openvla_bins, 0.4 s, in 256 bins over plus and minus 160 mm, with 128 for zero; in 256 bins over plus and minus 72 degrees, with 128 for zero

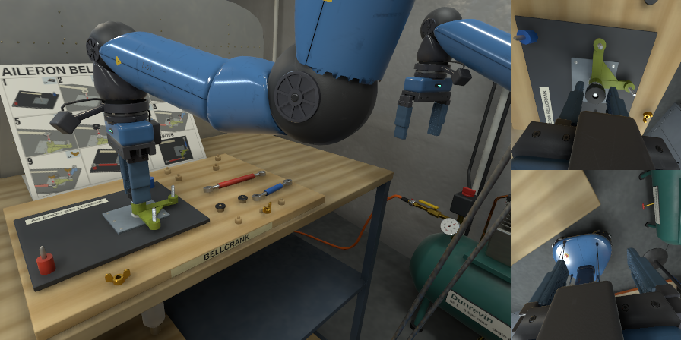R 383 -91 724, -2 93 37, 94 -11 33, 94. L -202 34 525, -2 93 37, 60 31 -74, 37. Camera 308, 2 -93 -37

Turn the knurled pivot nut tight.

128 128 128 128 128 128 255 128 128 128 130 43 94 101
